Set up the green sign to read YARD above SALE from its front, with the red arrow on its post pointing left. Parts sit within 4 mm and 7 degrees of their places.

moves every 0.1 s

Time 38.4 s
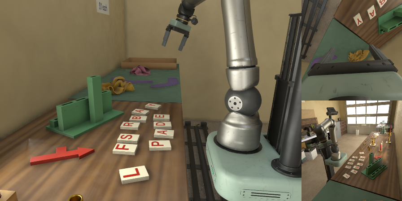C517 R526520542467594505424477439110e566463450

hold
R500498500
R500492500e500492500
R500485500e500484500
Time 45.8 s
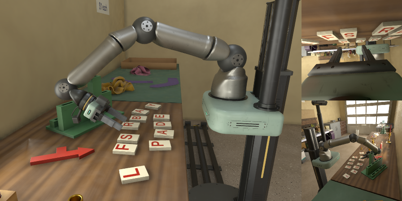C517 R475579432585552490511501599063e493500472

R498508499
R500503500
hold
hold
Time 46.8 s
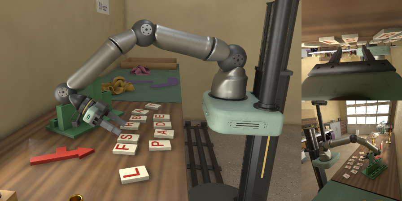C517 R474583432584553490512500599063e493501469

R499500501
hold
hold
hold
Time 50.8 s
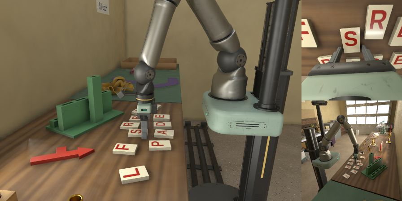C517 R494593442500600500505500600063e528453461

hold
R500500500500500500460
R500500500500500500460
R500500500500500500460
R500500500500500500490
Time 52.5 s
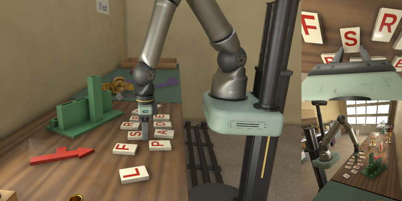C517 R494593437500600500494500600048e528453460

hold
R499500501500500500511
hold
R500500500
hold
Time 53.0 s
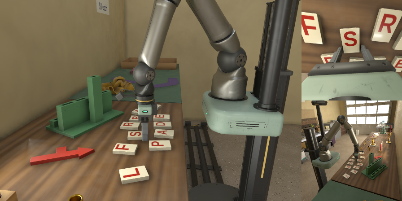C517 R494593437500600500494500600059e528453460

R500498500
R498487500
R495476499
R484478499500500499500
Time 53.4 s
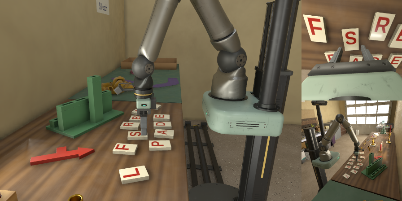C517 R492586437500600500494500600059e531450462

R474487498501500496500
R478494500504500484500
R489495500505500472500
R494495500505501466500
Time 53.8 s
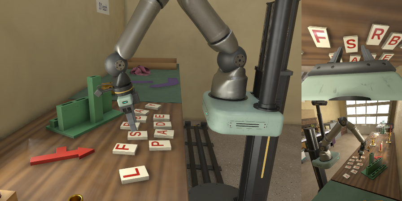C517 R484583437529595506494496600059e521457464

R496495500504501465500
R496496500502501464500
R496497500500501465500
R498502499498502469500
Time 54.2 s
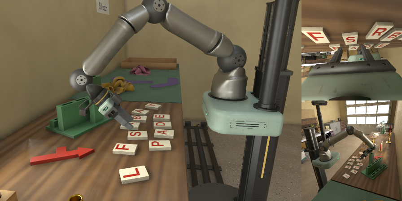C517 R482581437573568507493498600059e503480465

R500506499498502475500
R500505500499501485500
hold
R501500500
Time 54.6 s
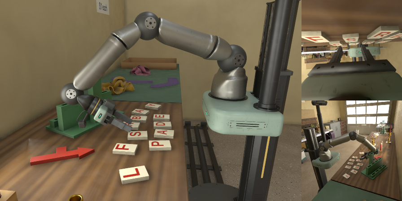C517 R482582437585553504495500600059e496495465

hold
hold
hold
R500500499
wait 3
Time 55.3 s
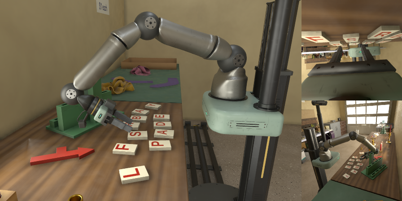C517 R482582436585553504495500600059e496495465

R500510500500500500503
R500519499
R500520499
R500516500
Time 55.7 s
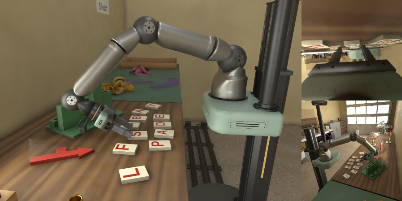C517 R482588436585553504495500600062e494499464

R500510501
hold
R500500500
hold
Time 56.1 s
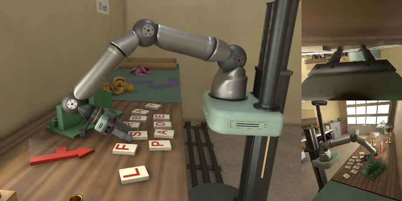C517 R482591436585553504495500600062e494501464

R500500500500500500460
R500500500500500500460
R500500500500500500460
R500500500500500500490
R500498500500500500490
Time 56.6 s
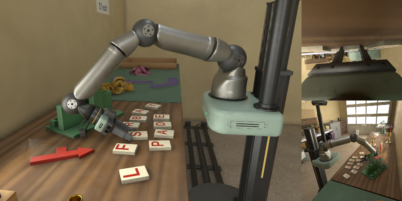C517 R482591436585553504495500600048e494501464

R500487500500500500490
R501474502498500501500
R503463509492498504500
R506457518485494507500
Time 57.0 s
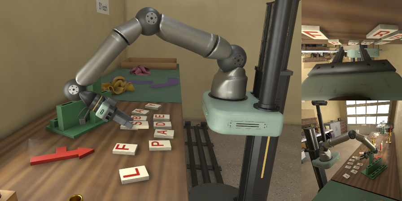C517 R483578439582557502492509599048e497491467

R509459530476489511500
R511466541469484514500
R510473549466481515500
R507478552467478516500
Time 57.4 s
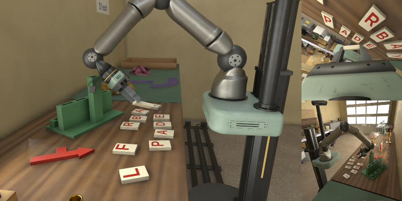C517 R487564458569572490462547580048e510467487

R501481553468476517500
R495481553469475519500
R486480552471474520500
R478479549473474520500
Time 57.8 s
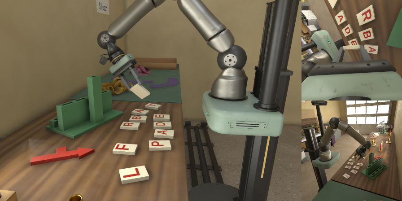C517 R483555481551583477424556532048e524455507

R469479544476472517500
R462478540479470514500
R455479532482469511500
R450481526483469510500
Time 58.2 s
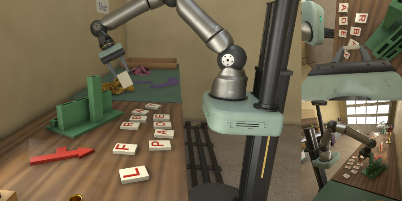C517 R465545498546585473411541477048e524461519

R445486518483469510500
R443493512483469510500
R447507507484470510500
R453521503485472509500
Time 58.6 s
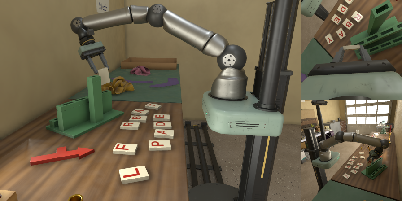C517 R441545504545585472429516432048e507483520

R464537501487476508500
R476550498490480506500
R487546498494487504500
R494536498498494502500
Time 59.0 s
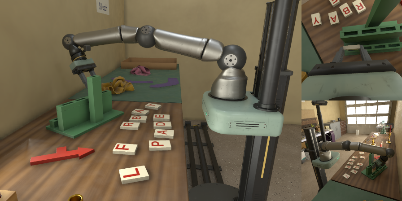C517 R432563504546584472447501415048e496505514

R499521499
R500510499
R500504499500500500500
R500502499
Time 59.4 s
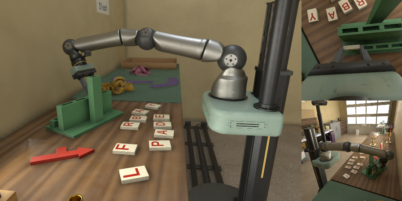C517 R432568503546585473448501415048e495508514

R500502499
hold
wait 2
R500501500
R500502501501500500500
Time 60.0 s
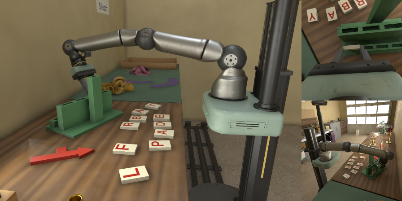C517 R432568503546585473448501415048e495508514

R500505501
R500508500
R500510500
R500511500
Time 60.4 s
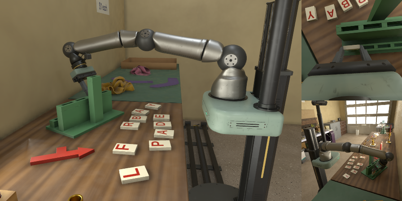C517 R432571504546585473448501415048e495509514

R500508500
R500505500
hold
hold
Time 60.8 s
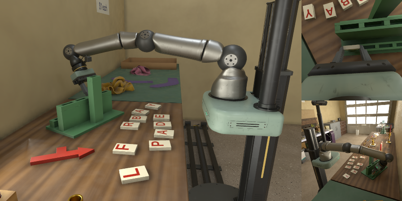C517 R432574504546585473448501415048e495510514

R500502500500500499510
R500502500500500499506
hold
hold
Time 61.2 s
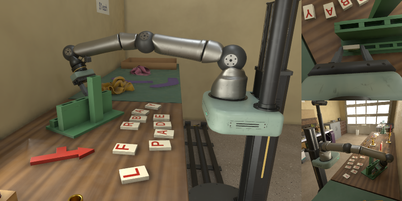C517 R432574504546584473448501415054e494511514

R498493501
R496481502501501500500
R503472502504508498500
R517469500510519494500
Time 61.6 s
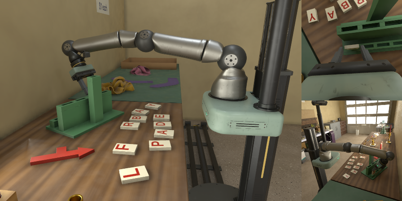C517 R432567504546585473444505418054e495508513

R528472499516529491500
R532478497520537488500
R534484497522541487500e527452511
R536488497523542487500
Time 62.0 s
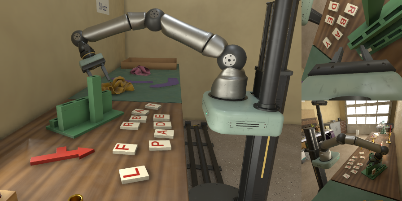C517 R446557503546585473414535462054e506485521

R536492497523542487500
R536496496523542487500
R536501497523542488500
R535505497524541490500
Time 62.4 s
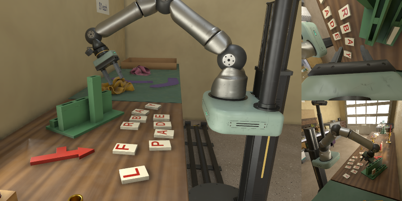C517 R462555502545585474422552535054e517467518

R533510497524541491500
R531515497524541492500
R527522499524542493500
R522527499524543494500
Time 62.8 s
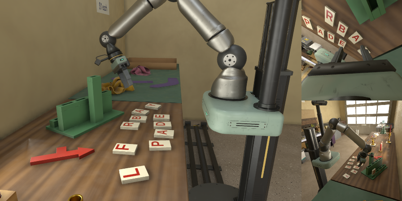C517 R474561501541589478461538584054e525456509

R516532500523542495500
R510536500521541496500
R506536500517534498500
R503532500511521500500
